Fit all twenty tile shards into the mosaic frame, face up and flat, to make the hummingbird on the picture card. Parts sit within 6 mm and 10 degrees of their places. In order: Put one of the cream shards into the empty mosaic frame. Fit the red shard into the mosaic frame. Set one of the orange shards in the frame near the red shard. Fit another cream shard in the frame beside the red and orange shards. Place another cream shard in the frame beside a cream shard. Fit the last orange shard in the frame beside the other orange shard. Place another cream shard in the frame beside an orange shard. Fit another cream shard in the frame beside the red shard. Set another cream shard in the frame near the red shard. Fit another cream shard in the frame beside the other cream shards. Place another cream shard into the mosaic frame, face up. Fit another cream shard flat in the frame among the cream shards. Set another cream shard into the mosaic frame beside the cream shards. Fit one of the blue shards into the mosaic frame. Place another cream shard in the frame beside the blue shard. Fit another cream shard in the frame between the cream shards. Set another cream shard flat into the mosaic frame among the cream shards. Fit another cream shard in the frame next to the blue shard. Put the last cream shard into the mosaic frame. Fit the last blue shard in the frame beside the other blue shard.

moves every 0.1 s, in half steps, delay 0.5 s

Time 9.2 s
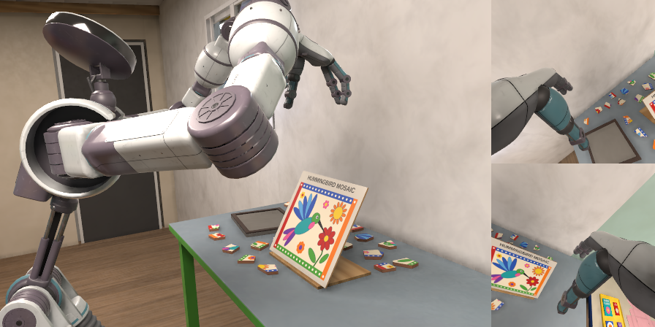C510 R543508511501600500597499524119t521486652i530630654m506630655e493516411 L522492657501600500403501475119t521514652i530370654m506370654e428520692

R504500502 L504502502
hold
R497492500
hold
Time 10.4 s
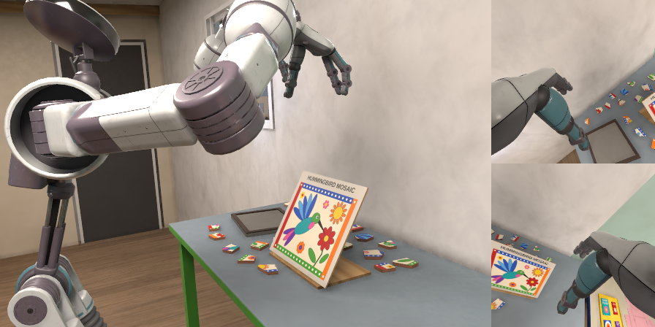C510 R543503511500600500597500524119t521486652i530630654m506630655e489507411 L523487657500600500403500475119t521514652i529370654m506373655e427515688

Lm501500494
Li500502501
L499504498500498500500t500496501i500511502m500499498
L494510499500496500500t500493502i500514502e486496509
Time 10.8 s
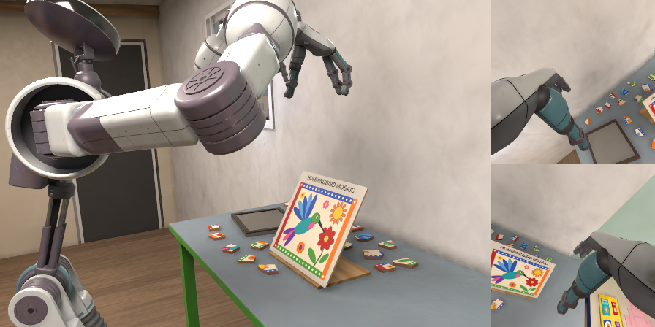C510 R543503511500600500597500524119t521486652i530630654m506630655e489507411 L523487657500600500403500475086t522514652i522371653m508445601e427515688

L484522500500490500500t500491501i500514501e462490520
L470534501499482498500t500490501i500511500e440486531
L460550502499476498500t500489500i500510500e422482537
L454566504497470500500t500490500i500511500e422492535
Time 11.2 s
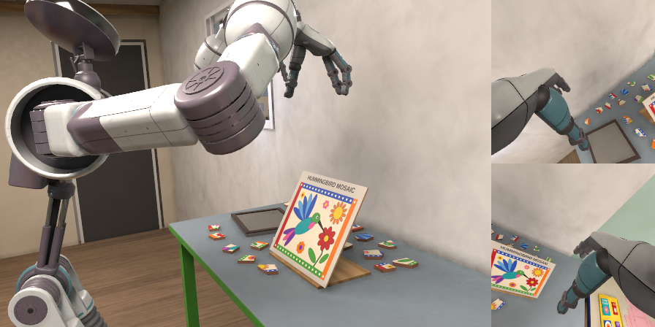C510 R544503512500600500597500524119t521486652i530630654m506630655e489507411 L523487657500600500403500475085t522514652i522372653m509446594e427515688

L451576503496468498500t500491500i500511500e432512527
L451586503496468498500t500491500i500511500e438528522
L453598502497466500500t500491500i500510500e441534519
L453602502497466500500t500491500i500505500e444532517
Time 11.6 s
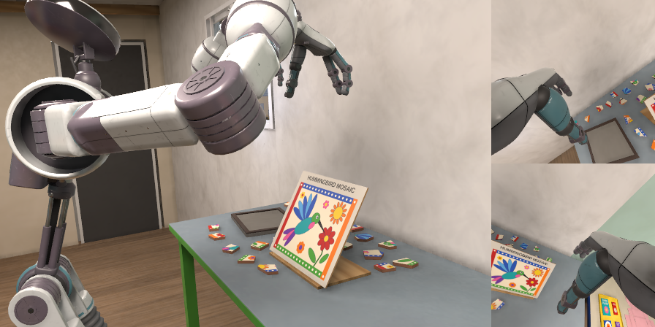C510 R544503511500600500597500524119t521486652i530630654m506630655e489507411 L519493657501600500406501465064t522502654i522390655m508445593e416512694

L450608502497468500500t499491500i500505500e440530515
L448614503498468501500t499490500i500504500
L450616502497466500500t500490500
L452624501497466500500t500499499i500504499
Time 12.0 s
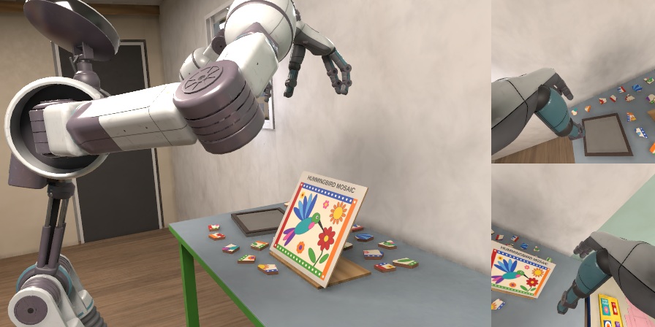C510 R543503511500600500597500524119t521486652i530630654m506630655e488507411 L510508657502600499415501447047t522492654i522403655m508445593e405515699

L453624502500466500500t501493498i501510498m500500497
L451624503500466500500t500498500i500501500m500500499e457522504
L452624501497468500500t500497500i500501500e463520502
L450620502499468498500t501491499i501506499m500500498e469524500
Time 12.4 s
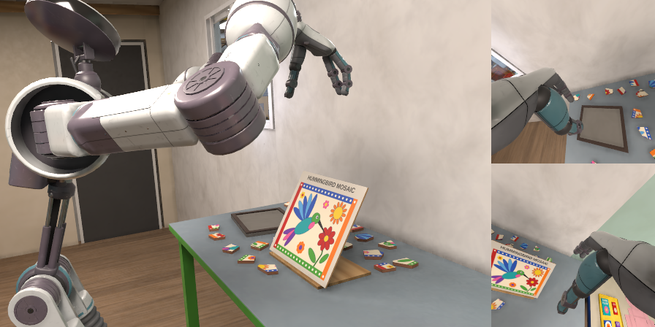C510 R543502511500600500597500524119t521486652i530630654m506630655e489507411 L498534658504600498434501425030t521478654i522410655m508446593e389524702

L450620502500466500500t500499500i500497500m500500501e480528498
L453614502500466500500i499495501
L453610502499466498500t499504501
L452602501499466498500
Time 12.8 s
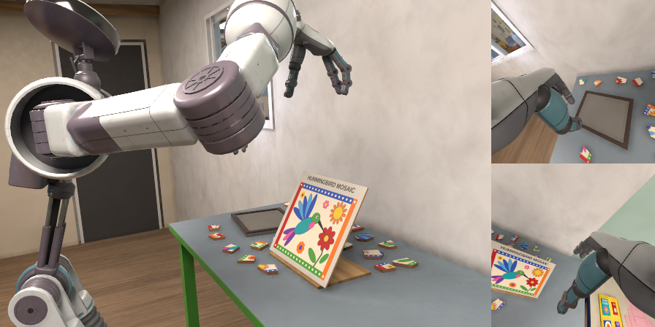C510 R544503511500600500597500524119t521486652i530630654m506630655e489507411 L488561659506600498455501411022t522473653i523415654m509446591e379529703

L450594502500468500500
L452586501500468500500
L453576502502466499500
L453566502502466499500e496520495
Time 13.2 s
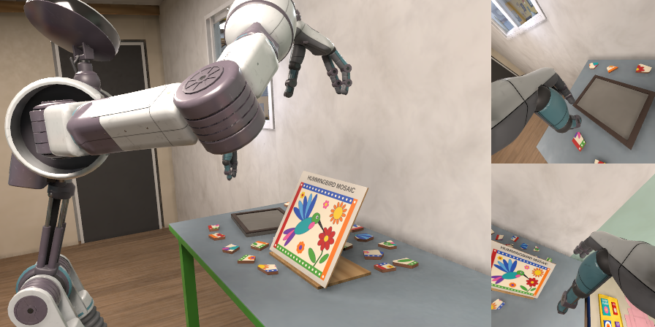C510 R543502511500600500597500524119t521486652i530630654m506630655e489507411 L479584659507600498475500403020t522470653i523414654m509446592e376533703

L457560501502470499500e497516497
L464554501500476500500
L474548500500484500500
L486536501500490500500
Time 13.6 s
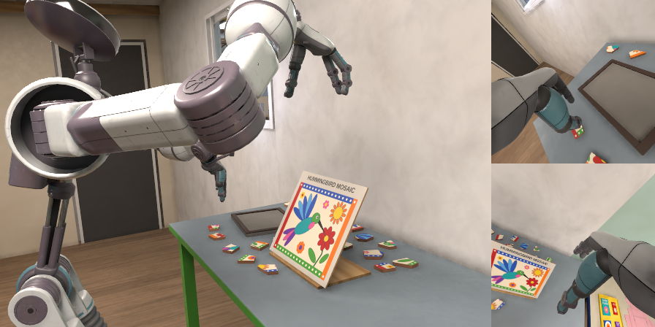C510 R543502511500600500597500524119t521486652i530630654m506630655e489507411 L468604659509600500499500400023t521472653i522412655m509446593e373540702

L493528501500494500500
L499520498
L502510499
hold
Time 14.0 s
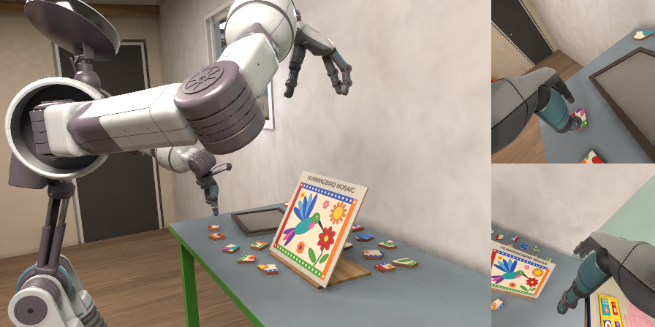C510 R543503511500600500597500524119t521486652i530630654m506630655e489507411 L458619660510599503523500403023t521472653i522412655m509446593e371545701

hold
hold
hold
L501510502
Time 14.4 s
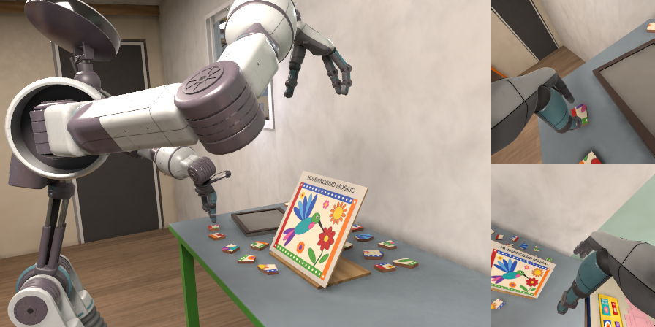C510 R543503512500600500597500524119t521486652i530630654m506630655e489507411 L457625660511599503526500404023t521472653i522412655m509446593e372547700

L504522502500502503500
L504530502
L503528503
L500520500
L500512500
hold
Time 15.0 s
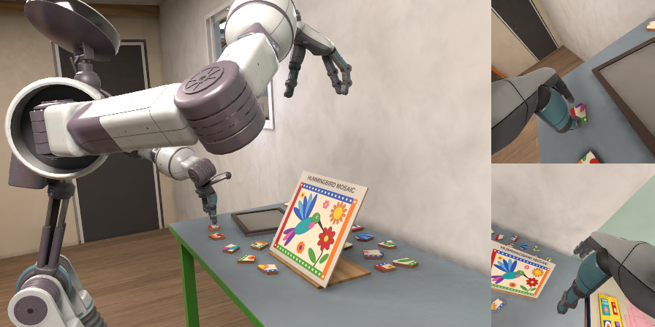C510 R543503511500600500597500524119t521486652i530630654m506630655e489507411 L457627660510599503526500403023t521472653i522412655m509446593e372548700

hold
hold
Lt500501500
L500504500
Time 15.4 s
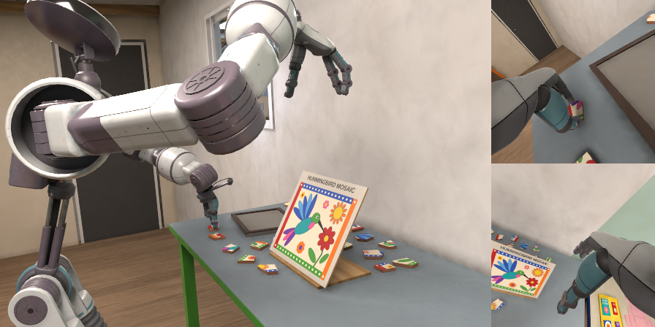C510 R544503512500600500597500524119t521486652i530630654m506630655e489507411 L458631660509600503525500403023t521472653i522412655m509446593e372550699

hold
Lt500498500i500502500
Lt500495500i501506500
Li500502500
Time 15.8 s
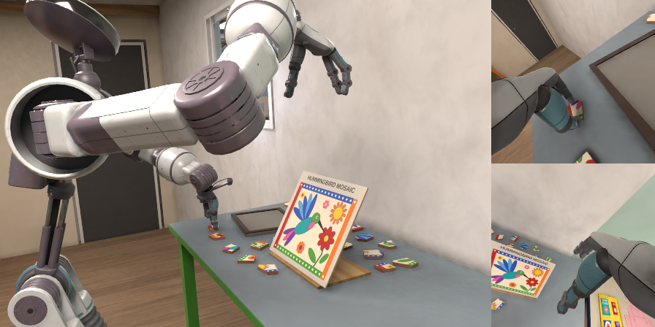C510 R543503511500600500597500524119t521486652i530630654m506630655e489507411 L458631660510599503525500403023t521472653i522412655m509446593e372550699

Li500500499
Lt500495500i500499500
Lt500495500
Lt500495500
Lt500495500
L500506503t500499500i500502500
Lt500492498i501510498m500500499
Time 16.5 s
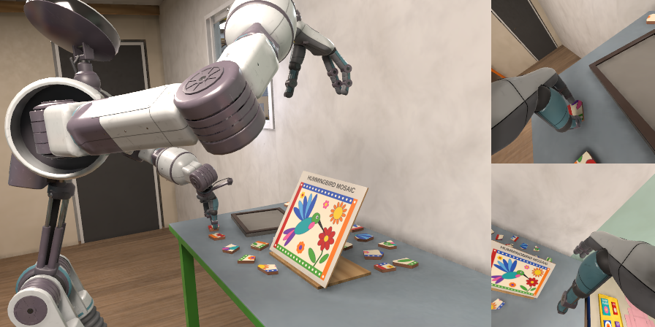C510 R543503511500600500597500524119t521486652i530630654m506630655e489507411 L458631660510599502525500403019t521468653i522412655m509446593e372550699

Lt501485496i502517496m500501496
Lt502479494i503520495
Lm500500496
L500498503m500500496
L500490503m500500496
L501478502t502483495i502515496m500500496
L500470500t501489498i501510498m500500496
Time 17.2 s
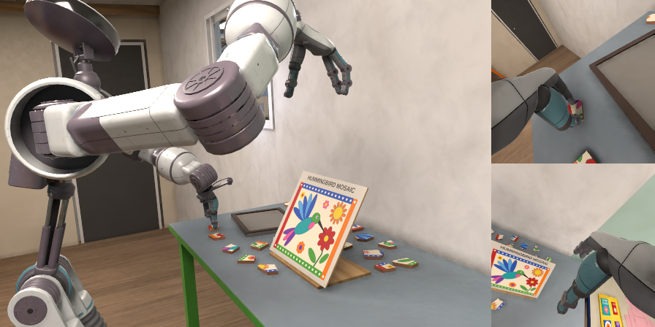C510 R543503511500600500597500524119t521486652i530630654m506630655e489507411 L458631660510599503525500403015t521467654i523417654m509446591e372550699

L499470498t500491498i500508498m500500496
L499476498m500500496
L500486500i501508498m500499497
hold
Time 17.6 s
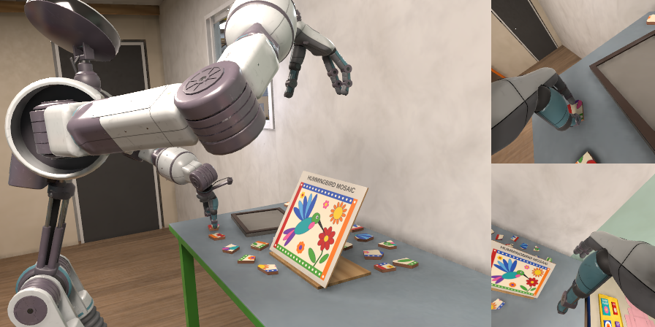C510 R544503511500600500597500524119t521486652i530630654m506630655e489507411 L458630661510600503525500403014t521466653i523416655m509446586e372549700

hold
hold
L503490503500504500500
L505480506500510500500
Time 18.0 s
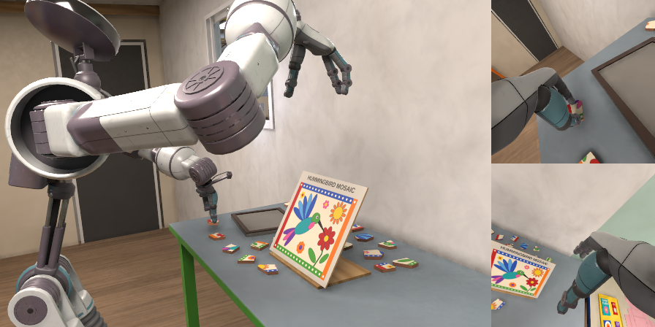C510 R543502511500600500597500524119t521486652i530630654m506630655e489507411 L458624660510599503525500403014t521466653i523416655m509446581e372547700

L515468516500524497500
L526466525500538497500
L533474535499550496500t501490498i501509498m500499500
L537486539499558496500t501488497i501511497
